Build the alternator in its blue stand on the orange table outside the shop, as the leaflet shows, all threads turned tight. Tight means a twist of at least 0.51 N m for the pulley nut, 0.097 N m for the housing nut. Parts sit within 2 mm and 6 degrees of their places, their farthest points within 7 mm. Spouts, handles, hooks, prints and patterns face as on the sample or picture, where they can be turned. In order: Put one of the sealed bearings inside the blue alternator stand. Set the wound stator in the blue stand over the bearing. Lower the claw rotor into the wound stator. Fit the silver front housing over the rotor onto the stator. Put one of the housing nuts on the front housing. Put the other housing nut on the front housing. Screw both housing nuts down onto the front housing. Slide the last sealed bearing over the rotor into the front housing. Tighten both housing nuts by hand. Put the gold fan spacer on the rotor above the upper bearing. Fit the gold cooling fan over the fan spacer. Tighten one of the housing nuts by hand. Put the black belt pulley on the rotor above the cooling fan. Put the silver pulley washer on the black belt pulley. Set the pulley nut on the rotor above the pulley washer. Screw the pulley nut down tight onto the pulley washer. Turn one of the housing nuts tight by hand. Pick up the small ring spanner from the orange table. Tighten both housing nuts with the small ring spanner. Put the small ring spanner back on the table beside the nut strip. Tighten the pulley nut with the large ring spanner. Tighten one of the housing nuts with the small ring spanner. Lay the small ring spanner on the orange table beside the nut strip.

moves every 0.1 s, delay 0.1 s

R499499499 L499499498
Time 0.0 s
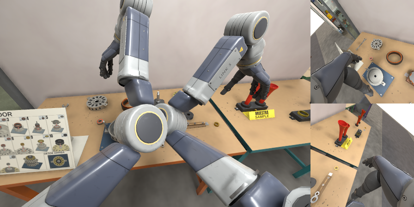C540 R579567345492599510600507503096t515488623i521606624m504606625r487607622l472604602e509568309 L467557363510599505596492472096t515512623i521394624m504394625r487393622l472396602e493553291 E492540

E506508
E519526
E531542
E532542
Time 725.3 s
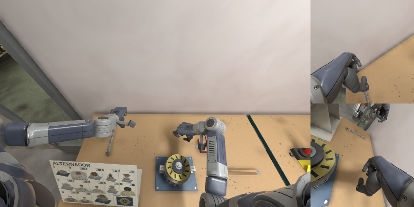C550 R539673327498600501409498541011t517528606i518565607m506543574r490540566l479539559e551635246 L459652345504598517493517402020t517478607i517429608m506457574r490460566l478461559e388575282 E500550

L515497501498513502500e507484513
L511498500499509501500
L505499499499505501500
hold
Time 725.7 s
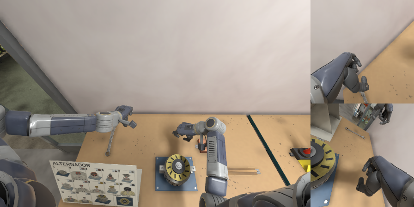C550 R539673327498600501409498541010t517529606i518565608m506544574r490540566l479539559e551635245 L464651346504599514476514404020t517478607i517429608m506457574r490460566l478461559e390568288 E500550

hold
hold
B498498500
B493492500
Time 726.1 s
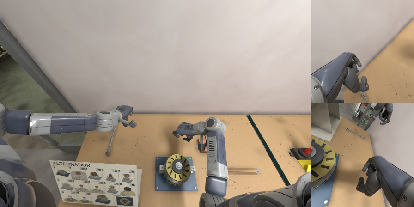C550 R539673327498600501409498541010t517529606i518565608m506544574r490540566l479539559e551635245 L464651346503599513475514404020t517478607i517429608m506457574r490460566l478461559e391567289 E500550

B485482500
B476473500
B469465500
B464459500
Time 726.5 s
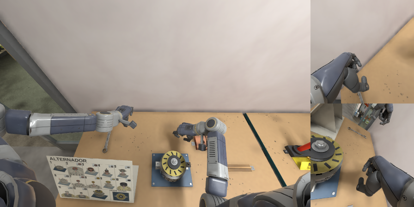C550 R540673325499600500409498541010t517529606i518565608m506544574r490540566l479540559e551635245 L465651345504599513475513404020t517478607i517429608m506457574r490460566l478461559e391567288 E500550

B460455501
B458453501
B458452500
B459453500
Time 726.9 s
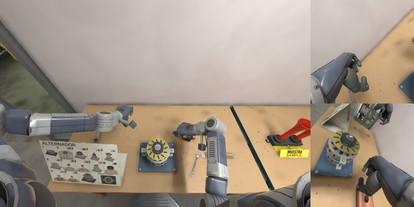C550 R539673327498600501409498541010t517529606i518565608m506544574r490540566l479540559e548635248 L464651346503599513475514404020t517478607i517429608m506457574r490460566l478461559e387567291 E500550

B462457500
B466462500
B471468500
B478475501
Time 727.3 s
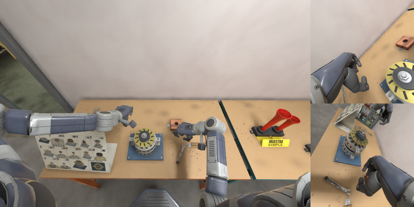C550 R538673327498600501409498541010t517529606i518565608m506544574r490540566l479539559e548635248 L464651347503599513475514404020t517478607i517429608m506457574r490460566l478461559e388567291 E500550

B486484500
B494493500
hold
hold
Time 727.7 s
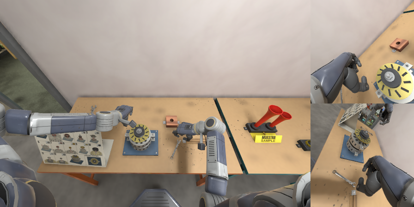C550 R538673328498600501409498541010t517529606i518565608m506544574r490540566l479540559e549635247 L463651347503599514475514404020t517478607i517429608m506457574r490460566l478461559e389567290 E500550

hold
hold
hold
hold
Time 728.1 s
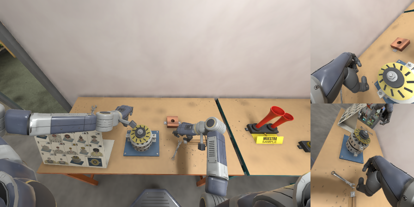C550 R539673327498600501409498541010t517529606i518565608m506544574r490540566l479540559e551635245 L464651346504599513475514404020t517478607i517429608m506457574r490460566l478461559e391567288 E500550

hold
hold
hold
R499512499 L499511500
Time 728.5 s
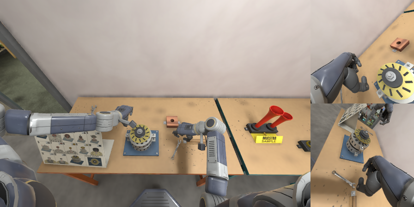C550 R539673327498600501409498541010t517529606i518565608m506544574r490540566l479540559e551635246 L464651346503599513475514404020t517478607i517429608m506457574r490460566l478461559e390567289 E500550

R498525498 L499522499
R498534497 L499528499
R498538498 L498529500e504524497
R497540499 L498527500e504521497
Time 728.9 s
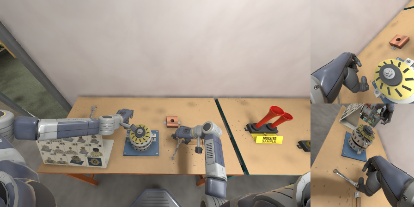C550 R538684327498600501409498541010t517529606i518565608m506544574r490540566l479540559e551635244 L463660346503599513475514404020t517478607i517429608m506457574r490460566l478461559e391574287 E500550

R497539499 L499522500e504519497
R497532499 L499512499e502511498
R498523499 L500503498e501503500
R500512499 Le501500501
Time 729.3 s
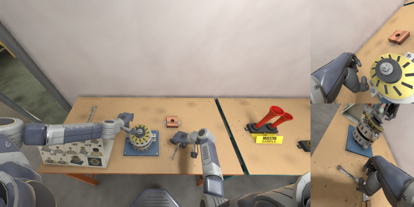C550 R537700326498600500409498541010t517529606i518565608m506544574r490540566l479540559e551635245 L463668347503599513475514404020t517478607i517429608m506457574r490460566l478461559e392581286 E500550

L501499499
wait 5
L501499499
hold
hold
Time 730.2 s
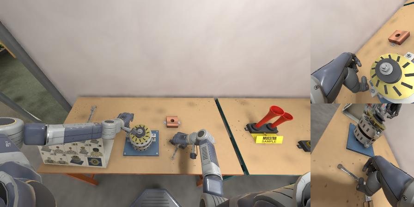C550 R537702327498600501409498541010t517529606i518565608m506544574r490540566l479540559e551635245 L463668347503599513475514404020t517478607i517429608m506457574r490460566l478461559e392581286 E500550

hold
R499506495500503500500
R498512492500505499500
R498514491500505500500
R499513493500504500500
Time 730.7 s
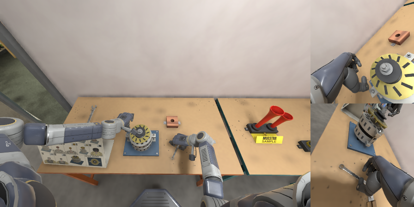C550 R536705325499600501411499545010t517529606i518565608m506544574r490540566l479540559e551635243 L463668347503599513475514404020t517478607i517429608m506457574r490460566l478461559e392581286 E500550

R500511495
R500509498
hold
hold
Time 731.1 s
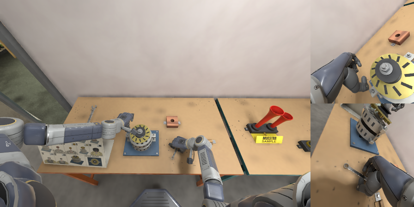C550 R536710323499600501412499548010t517529606i518565608m506544574r490540566l479540559e552635242 L463668347503599513475514404020t517478607i517429608m506457574r490460566l478461559e392581286 E500550

hold
hold
R500500498
R500501499
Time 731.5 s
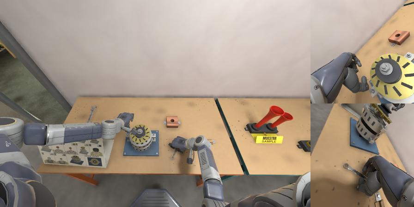C550 R536710323499600501412499548010t517529606i518565608m506544574r490540566l479540559e552635242 L463668347503599513475514404020t517478607i517429608m506457574r490460566l478461559e392581286 E500550

R500502499
R501502499
R501502499
hold
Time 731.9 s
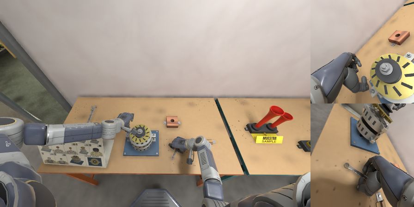C550 R536711323499600501412499548010t517529606i518565607m506544574r490540566l479540559e552635242 L463668347503599513475514404020t517478607i517429608m506457574r490460566l478461559e392581286 E500550

hold
Rt500505501i500496501
hold
Rt500504500i500495500
Ri500495500
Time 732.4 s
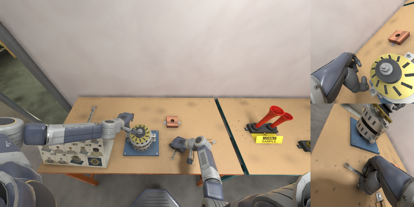C550 R536711323499600501412499548005t517533607i518562608m506544574r490540566l479540559e552635242 L463668347503599513475514404020t517478607i517429608m506457574r490460566l478461559e392582286 E500550

Rt500501500i500495500
Rt500502500i500495500
Rt500503500i500495500
Rt500500499i500499499
Rt501502498i501498498m500500498r500500498l500500498
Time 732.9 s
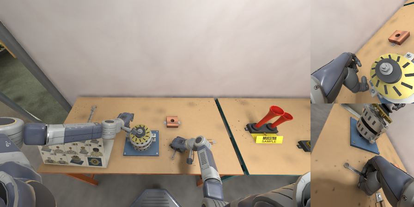C550 R536711324499600501412498548001t517534607i518557608m506544574r490540566l479540559e552635242 L463668347503599513475514404020t517478607i517429608m506457574r490460566l478461559e393581286 E500550

Rm500500497r500500497
Rt501503499i501497499m500500497r500500497l500500497
R500501499t500503499m500500497r500500497
Rm500500497r500500497l500500498
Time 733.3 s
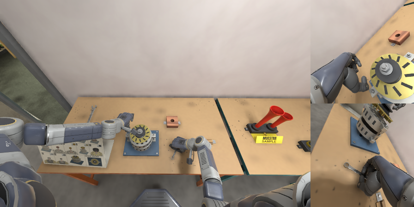C550 R536711323499600501412499548001t518535606i519557607m506544571r490540563l479540557e552635242 L463668347503599513475514404020t517478607i517429608m506457574r490460566l478461559e392581286 E500550

R500499499500501500500m500500497l500501498
R500497499
R500493499i500496499m500500498r500501499l500501499
R501488499
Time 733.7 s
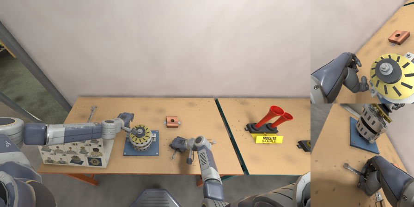C550 R536710323499600501413499549000t517535606i519556607m506544568r490540560l478541555e552635242 L463668347503599513475514404020t517478607i517429608m506457574r490460566l478461559e392581286 E500550

R501484498t501505498i500496498m500501498r500501499l501500499
R500482499t501506498i501495498m500501498r500501498l501500498
R500486499
R500493499t501506497m500500498r500501498l500501498
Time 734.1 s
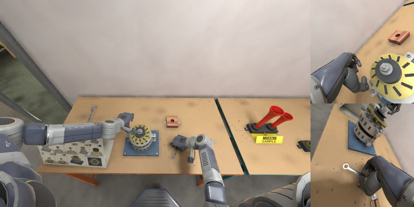C550 R536704323499600501413499549000t517535607i519555607m506545565r490541559l479541553e552635240 L463668347503599513475514404020t517478607i517429608m506457574r490460566l478461559e392581286 E500550

hold
hold
R500490500t501507496m500500499r499501498l500500499
R500481500500499500500
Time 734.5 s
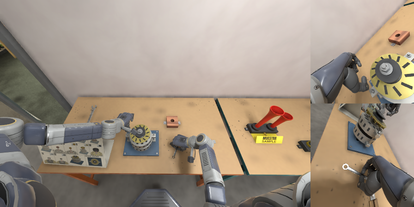C550 R536702323499600501413499549000t518535607i519555607m506545564r490542557l478542552e552635239 L463668347503599513475514404020t517478607i517429608m506457574r490460566l478461559e392581286 E500550

R499482500500495499500
R498488501501491498500
R498491503501487498500
R498493503501484497500
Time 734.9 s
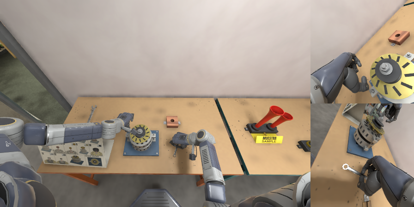C550 R535696324501600501408500540000t518535607i519555607m506545563r490543556l478542551e552635240 L463668347503599513475514404020t517478607i517429608m506457574r490460566l478461559e392581286 E500550

R497494503501483496500
R496494503501482496500
R496493504501482497500
R496493504501482497500
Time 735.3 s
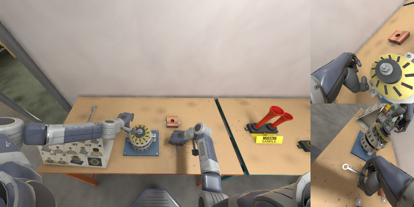C550 R534693326505600504401505515000t518535607i519555607m506545563r490543556l478542551e551635247 L463668347503599513475514404020t517478607i517429608m506457574r490460566l478461559e392581286 E500550

R497493503501482496500
R497493503501482496500
R496494503501482496500
R496494503501482496500
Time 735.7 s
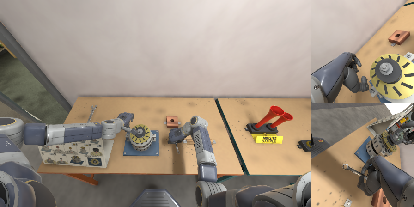C550 R532691328510599507401510488000t518535607i519555607m506545563r490543556l478542551e549633255 L463668347503599513475514404020t517478607i517429608m506457574r490460566l478461559e392581286 E500550

R497494503501482497500
R497493503501483497500
R497493503501483496500
R496493503502482496500
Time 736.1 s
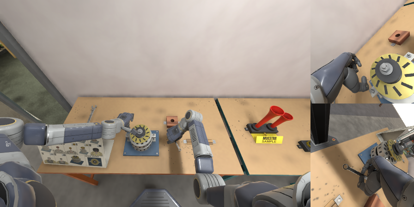C550 R531688330512599512409516462000t518535607i519555607m506545563r490543556l478542551e548632261 L463668347503599513475514404020t517478607i517429608m506457574r490460566l478461559e392581286 E500550

R497494503502482497500
R497494503501482497500
R497493503501482496500
R497493503501482496500
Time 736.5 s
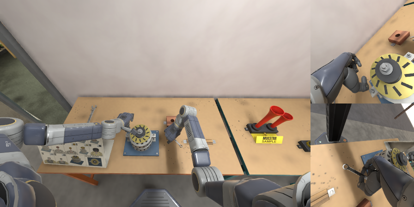C550 R529686332514597518423522439000t518535607i519555607m506545563r490543556l478542551e548630267 L463668347503599513475514404020t517478607i517429608m506457574r490460566l478461559e392581286 E500550

R497494503501482496500
R497494503501483496500
R497493503501483497500
R497493503501482497500i500497499
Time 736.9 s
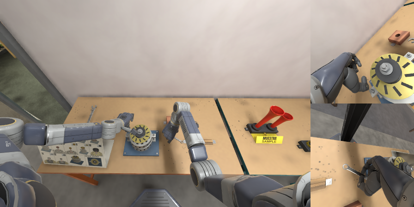C550 R528683334514596523444527422000t518535607i519555607m506545563r490543556l478542551e547628271 L463668347503599513475514404020t517478607i517429608m506457574r490460566l478461559e392581286 E500550

R497494503501482496500
R497494503502482496500
R498494503502482496500
R497494503501482497500e494496507
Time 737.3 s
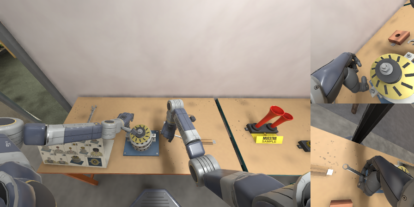C550 R526681336512595529469531410000t517535607i519555607m506545563r490543556l478542551e546627275 L463668347503599513475514404020t517478607i517429608m506457574r490460566l478461559e392581286 E500550

R497494503501483497500e494496506
R497495502501483496500
R498496501501486497500
R497497501501491498500
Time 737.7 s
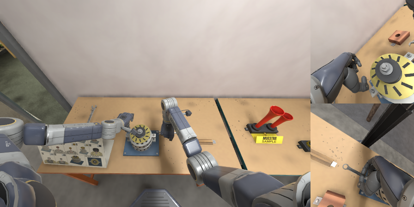C550 R524679338509594533494533406000t517535607i519555607m506545563r490543556l478542551e545625277 L463668347503599513475514404020t517478607i517429608m506457574r490460566l478461559e393581286 E500550

R493500501501495499500
R490503500500498500500
R493502499
Rt502508495
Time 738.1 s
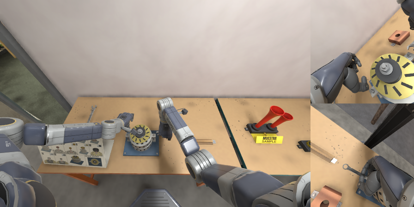C550 R521679338508594534501534406000t517535607i519555607m506545563r490543556l478542551e543624278 L463668347503599513475514404020t517478607i517429608m506457574r490460566l478461559e392581286 E500550

hold
R501499498
hold
R499500498
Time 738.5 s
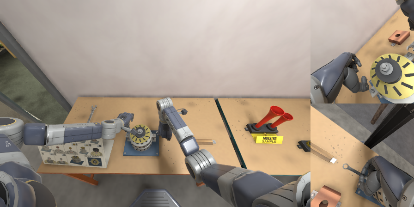C550 R521679338508594534501534406000t518535607i519555607m506545563r490543556l478542551e543624278 L463668347503599513475514404020t517478607i517429608m506457574r490460566l478461559e392581286 E500550

R498501498
R497502497
R496502497500499500500
R496501497
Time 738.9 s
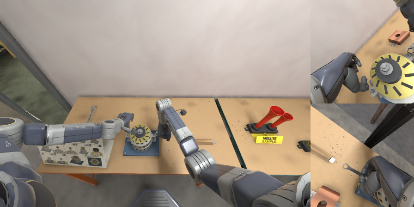C550 R520680338508594534501534406000t518535607i519555607m506545563r490543556l478542551e543624278 L463668347503599513475514404020t517478607i517429608m506457574r490460566l478461559e393581286 E500550

R497500497
R497499497
R497499498
R497499498
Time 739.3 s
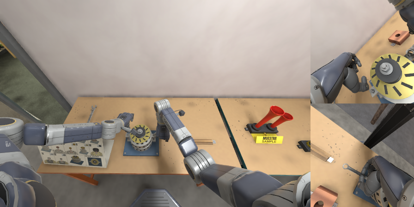C550 R518680337508594534502534406000t518535607i519555608m506545563r490543556l478542551e542624278 L463668347503599513475514404020t517478607i517429608m506457574r490460566l478461559e393581286 E500550

R498500498
R498499498
R498499498
hold
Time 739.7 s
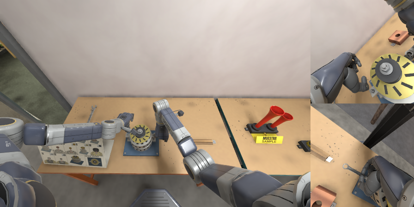C550 R516680337508594534502534406000t518535607i519555608m506545563r490543556l478542551e542624278 L463668347503599513475514404020t517478607i517429608m506457574r490460566l478461559e393581286 E500550

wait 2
R500500499
hold
R499499498
R499499497500502500500
